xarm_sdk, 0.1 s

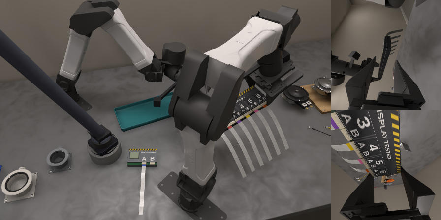R 367 -291 186, 47 -11 -88, 32 95 6, 70. L 250 -188 151, -6 -100 -3, 24 2 -97, 51. Camera -213 -459 675, 51 48 -72, 68 -73 0
right.set_servo_cartesian([366.8, -290.7, 186.2, 176.4, 28.4, 159.6])
right.set_gripper_position(790)
left.set_servo_cartesian([249.6, -188.1, 150.5, -92.0, 13.9, 176.1])
left.set_gripper_position(578)

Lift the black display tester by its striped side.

right.set_servo_cartesian([366.9, -290.8, 186.0, 176.4, 28.4, 159.5])
right.set_gripper_position(676)
left.set_servo_cartesian([249.1, -208.8, 145.5, -91.3, 13.4, 175.8])
left.set_gripper_position(544)
